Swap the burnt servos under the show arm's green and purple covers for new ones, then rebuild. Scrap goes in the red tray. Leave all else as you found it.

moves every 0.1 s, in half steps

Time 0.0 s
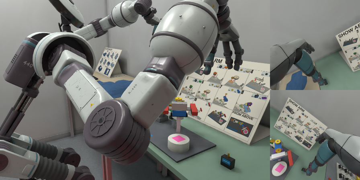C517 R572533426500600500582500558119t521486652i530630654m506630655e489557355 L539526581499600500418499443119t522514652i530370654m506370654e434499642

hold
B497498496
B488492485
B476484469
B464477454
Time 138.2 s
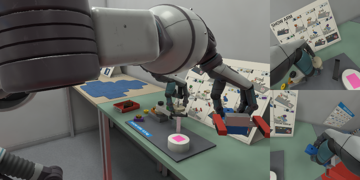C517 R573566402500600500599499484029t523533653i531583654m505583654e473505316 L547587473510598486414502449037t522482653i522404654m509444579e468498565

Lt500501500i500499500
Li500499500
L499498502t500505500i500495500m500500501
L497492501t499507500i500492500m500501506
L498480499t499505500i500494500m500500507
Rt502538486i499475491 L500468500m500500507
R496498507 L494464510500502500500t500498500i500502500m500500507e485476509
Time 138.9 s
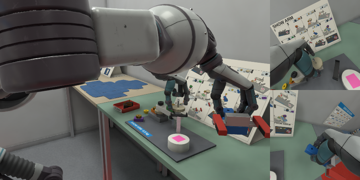C517 R573566402500600500599500484029t522533653i531583654m505583654e473505316 L547584473510598486414502449047t522488653i522397655m509444586e467497566

R492498521 L482466529502508501500t500497500m500501506
R483498543 L465480554504512500500t500496500i500503500m500501505
R473498570497500501500 L452496579506516501500e443490575
R465498591 L445512590508520502500t500494500i500506500m500500499e434500586
R462498601496500502500 L443518594508520502500t500498500i500503500m499500500e428506587
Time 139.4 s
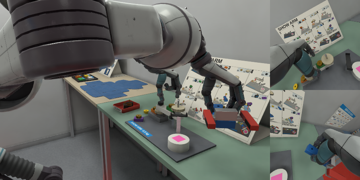C517 R568566415501600499599499484029t522533653i531583654m505583654e478501322 L537580487508599489409503459039t522483653i522401655m509446592e455493580

R459500602496500502500 L443524594508520502500t500496500i500505500e424512587
R461500603 L444524592508520502500t500496500i500504500m500500501e419512582
R460500600497500501500 L442528591507520504500i500505500e415514577
R462498601496500502500 L443530589507520504500t500496500i500505500e412540582
R459500602 L446536589508518502500t500496500i500504500e411562584
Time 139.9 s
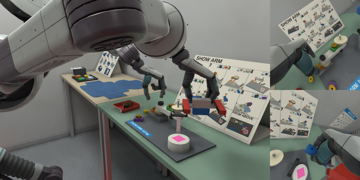C517 R557567440500600497599500483029t522533653i531583654m505583654e489494339 L522587510505600495403503476030t522477653i522408655m509446593e435498601

R460498604 L447544587508518502500t500496500
R462502601497500501500 L452558579508516502500i500503500
R463504595e538482587 L458568566505514503500t500493499i501508499m500500497
R470510576496500502500 L470568545503510502500t500499500i500501500m500500501
R481516550 L484556526502506501500i500497500m500500501e479526515
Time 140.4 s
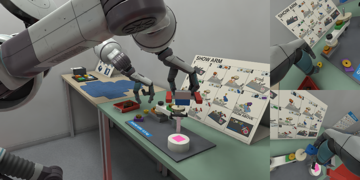C517 R548568464499600495599500483029t522533653i531583654m505583654e499488360 L511601529503600499401503490020t522471653i523415654m509446591e417512615

R492514525 L495534509
L500514500
hold
hold
hold
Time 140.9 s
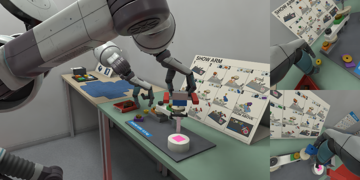C517 R547570467499600495599500483029t522533653i531583654m505583654e500488363 L510606529503600500400503491024t521473653i522410654m509446593e416513615

hold
hold
R500500500
R498502499500500500500
R498504499
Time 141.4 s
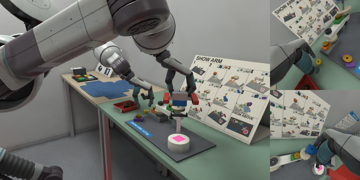C517 R547570467499600495599500483029t522533653i531583654m505583654e500488363 L510606529503600500400503491024t521473653i522410654m509446593e416513615

R501508498
R501510498
R500510500
R499510502
R499510502
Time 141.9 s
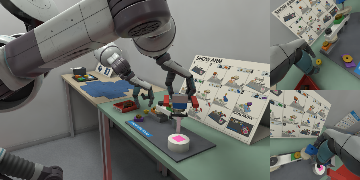C517 R547573467499600495599500483029t522533653i531583654m505583654e501489363 L510606529503600500400503491024t521473653i522410654m509446593e416513615

R500510500
R500508500
R500510500
R498510499
R498510499
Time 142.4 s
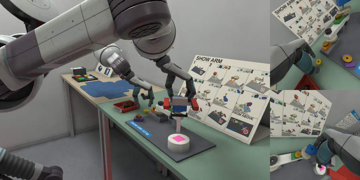C517 R546576467499600495599500483029t522533653i531583654m505583654e501490363 L510606529503600500400503491024t521473653i522410654m509446593e416513615

R500514500
R500512500
R500510500
R500508500
R500510500
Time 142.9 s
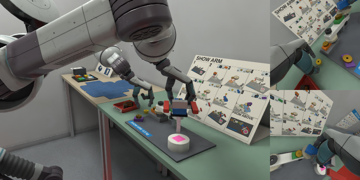C517 R547579467499600495599500483029t522533653i531582654m505583654e502492364 L510606529503600500400503491024t521473653i522410654m509446593e416513615

R500510500
R500510500
R500510500
R500510500
R500508500
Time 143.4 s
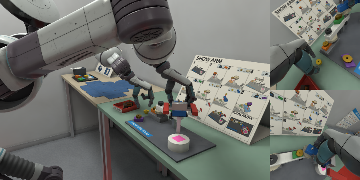C517 R547582467499600495599500483029t522533653i531582654m505583654e503493364 L510606529503600500400503491024t521473653i522410654m509446593e416513615

hold
R500498500
hold
R500500500
hold
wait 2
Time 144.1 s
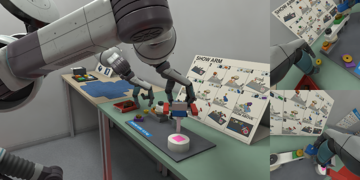C517 R547582467499600495599500483029t522533653i531582654m505583654e502492365 L510606529503600500400503491024t521473653i522410654m509446593e416513615

Rt502531490i499480494m501489496e502508497
R500502500501500498500t501512497i500492498m500496499e504518493
Rt500499500i500501500m499500500e503514495
Rm500501500
Ri500501500
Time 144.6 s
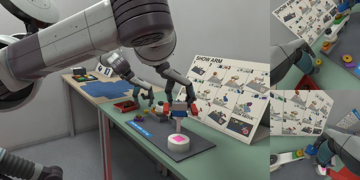C517 R547582467500600495599500483033t522530653i531584655m505585655e503495364 L510606529503600500400503491024t521473653i522410654m509446593e416513615

Rt500500499m500501500
R500496500t500498500i500502500m500503500e501510494
R500490500t500494500i500506500m500507500e502516492
R501476498t500491500i500510500m501509500e498504492
R502464497t500492500i499509500m501508500e493488493
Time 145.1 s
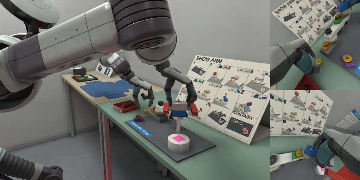C517 R547579467499600495599500483049t521523653i531593655m505593655e503496362 L510606529503600500400503491024t521473653i522410654m509446593e416513615

R506446487i499504500m501503500e484478483
R511436471m500501500e478478468
R521434443e467484442
R532440417e459492426
R541454398e453502415
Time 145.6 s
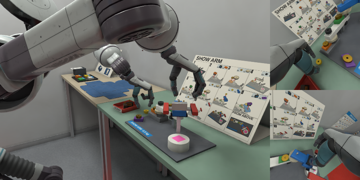C517 R552563454499600495599500483054t521520653i530595655m506595655e496492352 L510606529503600500400503491024t521473653i522410654m509446593e416513615

R543462395
R542470392t500501500
R542474392
R543474391
R542478392
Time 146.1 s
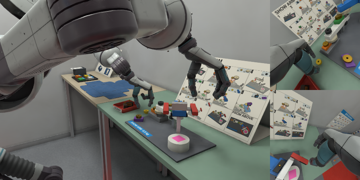C517 R563556427499600496599500484053t521521653i530595655m506595655e484495332 L510606530503600500400503491024t521473653i522410654m509446593e416513615

R541476394
R540478400498500499500
R532482421
R520490449
R510496476
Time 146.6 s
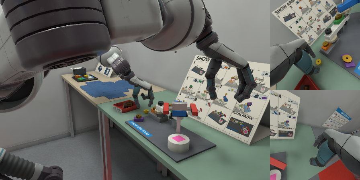C517 R571552408499600495599500484053t521521653i530595655m505595655e475498321 L510606529503600500400503491024t521473653i522410654m509446593e416513615

hold
hold
hold
hold
L504506498
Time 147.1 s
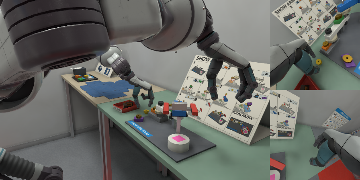C517 R571552407499600495599500484053t521521653i530595655m505595655e475499320 L510606529503600500400503491024t521473653i522410654m509446593e416513615

L510514495
L514528492
R500500500 L515538495t500498500i500501500
Re501506498 L508536498t500495500i500504500
L503526499t500495500
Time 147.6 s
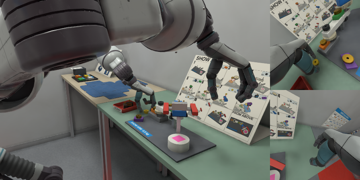C517 R571552407499600495599500484053t521521653i530595655m505595655e475499320 L513613528502600500400502491022t522471653i522412654m509446593e421517614

L500512500501500498500t500495500i500504500
Lt500496500i500504500
Lt500496500i500504500
Lt500496500i501504500
Lt500495500i501504500
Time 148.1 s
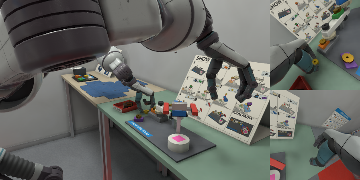C517 R571552407499600495599500484053t521521653i530595655m505595655e475499320 L513614528503600500400503491014t521466654i523418655m509446593e421518614

Lt500498500i500499500
Lt500496498i500503499m500500499
Lt501492497i501507498m500500496
Lt501489497i501510497
Li501509498m500500496
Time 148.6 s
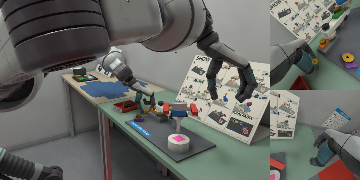C517 R571552407499600495599500484053t521521653i530595655m505595655e475499320 L513614528503600500400503491011t522464653i523419654m509446589e421518614

Lm500500496
L501494498t500491498m500500496
L501480498t500492498i501508498m500500496e500480496
L505454491m500500496
L513426480t501493499m500500496
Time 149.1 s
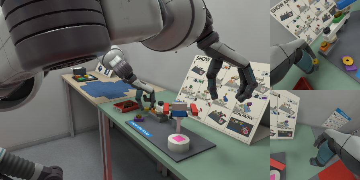C517 R571552407499600495599500484053t521521653i530595655m505595655e475499320 L514608527503600500400503491011t521464653i523419654m509445582e421515613

L520412463i501507499m500500496e520450479
L530410448e537442466
L538418434m500499498e553444455
L543426426e563450447
L546436420e571456438
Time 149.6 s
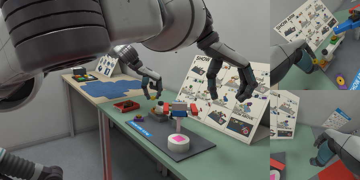C517 R571552407499600495599500484053t521521653i530595655m505595655e475499320 L521589514503600500400503491012t522464653i523419655m509445579e431502605

L548444417e571460433
L550450414e572464429
L550454411e568468427
L552458410e566468423
L554462408e565476420
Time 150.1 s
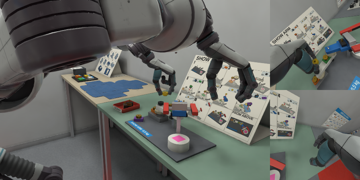C517 R571552407499600495599500484053t521521653i530595655m505595655e475499320 L534576493502600500400502491012t522464653i523419655m509444579e449493587

L554468408e562478418
L552476410e558486421
L542490427e549496431
L529508452
L514516478
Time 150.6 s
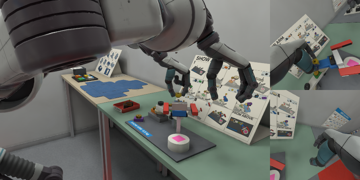C517 R571552406499600495599500484053t521521653i530595655m505595655e475499320 L546573472502600501400502491012t522464653i523419655m509444579e462490569

hold
hold
hold
hold
L501500498t500492498i501509498
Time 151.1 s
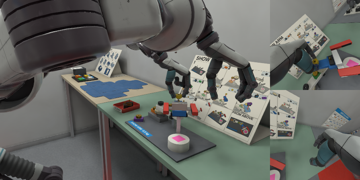C517 R571552407499600495599500484053t521521653i530595655m505595655e475499320 L547573472503600500400503491012t522464653i523419655m509444579e463491568

L500502500t501488497i502513497
L500504500
L500506500t501486496i502514496
L500508500
L500510500
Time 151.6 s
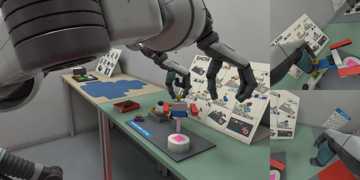C517 R571552407499600495599500484053t521521653i530595655m505595655e475499320 L547575472503600500400503491011t521463653i523420655m509444579e464492568

L500510500
L500510500
L500510500
hold
hold
L500504500499500502500t501489498i501510498
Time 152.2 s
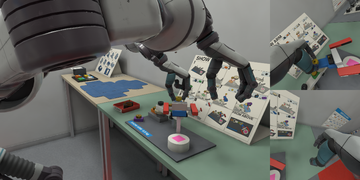C517 R571552407499600495599500484053t521521653i530595655m505595655e475499320 L547577472503600500400503491011t521464653i523420654m509444579e464493568

Lt500496499i500503499
Lt500501500i500500499
L498504499i500499500
L491502499500500504500t500501500
L480498497499500506500t500501500e496490500
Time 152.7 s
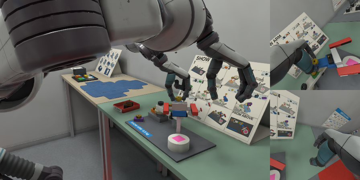C517 R571552407499600495599500484053t521521653i530595655m505595655e475499320 L546577472502600500400502491014t521465653i523417655m509444579e464493569

L477496484t500503500i500499500
L473498467t500507500i499498499m500501504
L461500467t500507500i500501498m500500507
L450500481m500500507
L449500511i501507499m500500508e481486519
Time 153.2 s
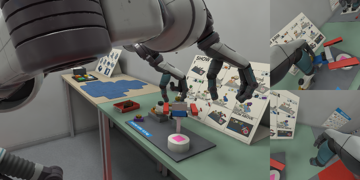C517 R571552406499600495599500484053t521521653i530595655m505595655e475499320 L539577466500600499400500491027t521472653i522405655m509445585e464491567

L457500537i500508499m500500506
L484500556m500501505
L514502558i498500500
L541502537i499498501
L553502509i499497501e511508490
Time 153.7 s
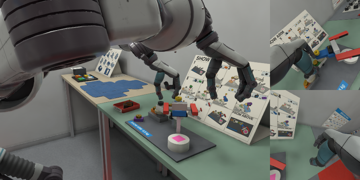C517 R571552407499600495599500484053t521521653i530595655m505595655e475499320 L537577477500600499400500490023t521473653i522413654m509446592e459492575

L546500479e523498467
L531498460i499496500
L508498449i500498500
L486500449i500502500
L466500463i501504500
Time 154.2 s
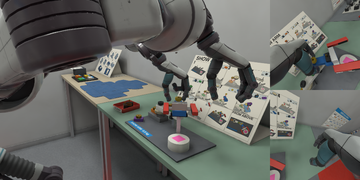C517 R571552407499600495599500484053t521521653i530595655m505595655e475499320 L543577469499600499400499490027t521473653i521406655m509446592e464492567

L452500482i501506500e495488501
L449500511i501508499e481486519
L455500536i500508499
L483500555
L512500557i498500500
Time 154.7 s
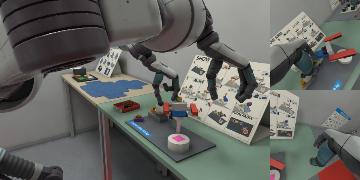C517 R571552406499600495599500484053t521521653i530595655m505595655e475499320 L533576472500600499400500491023t521473653i523414654m509446592e460491573

L539502536i499498500e493508515
L553502509i499497501e510502487
L546500479i499497500
L532500459i499496501
L508500449i500498500
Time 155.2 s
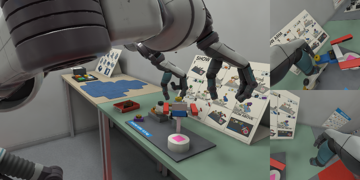C517 R571552407499600495599500484053t521521653i530595655m505595655e475499320 L543577474499600499401499490026t521473653i522408655m509446592e462492570

L488500451i500502500
L465498465
L451498484i501505499e494486499
L447500510i501507499e481486519
L456500534i500509499e472488534
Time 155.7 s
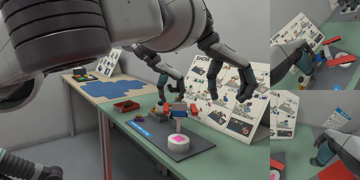C517 R571552406499600495599500484053t521521653i530595655m505595655e475499320 L536577467500600499400500491026t521473653i524408655m509446592e463490568

L483500555i498507499
L511502558
L538504537i499499500
L551502508i499497500
L546500479i499497500e523502470
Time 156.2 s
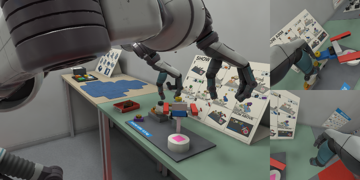C517 R571552407499600495599500484053t521521653i530595655m505595655e475499320 L539577477500600499400499490022t521473653i523415654m509446592e459492574

L531498460i499495501e528498458
L509498447i499497501e526494457
L486500449i500501500e519494465
L465500462
L451500484i501505499
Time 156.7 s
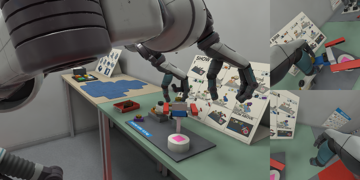C517 R571552406499600495599500484053t521521653i530595655m505595655e475499320 L541577467500600499400500490027t521473653i521405655m509446592e465491566

L449498511i501507499
L453500530i500509499e475492534
L471500532i499506499
Li498501500
Li499498500
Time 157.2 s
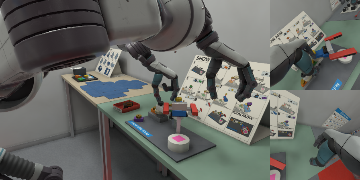C517 R571551407499600495599500484053t521521653i530595655m505595655e475499320 L532577471500600499400500491023t521473653i523414654m509446592e460490572

hold
hold
Li500498500
L501500505i500498501
L511500523
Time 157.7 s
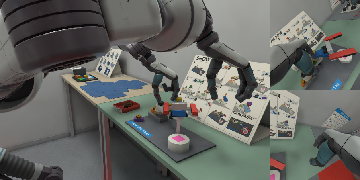C517 R571552407499600495599500484053t521521653i530595655m505595655e475499320 L533577471500600499400500491024t521473653i522412654m509446592e461490572

L524500541
L542502535e494508513
L553504513i499494500e509508494
L549504481i499492500e523504470
L536502461i499492500
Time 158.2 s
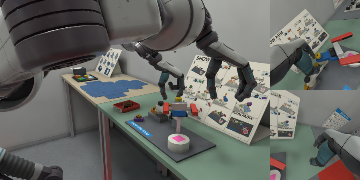C517 R571552407499600495599500484053t521521653i530595655m505595655e475499320 L541577477499600499401499490024t521473653i522411654m509446592e461492573

L512498446
L488498451
L464498466i500502500
L453500488i500503501e495486497
L452500513i500505500
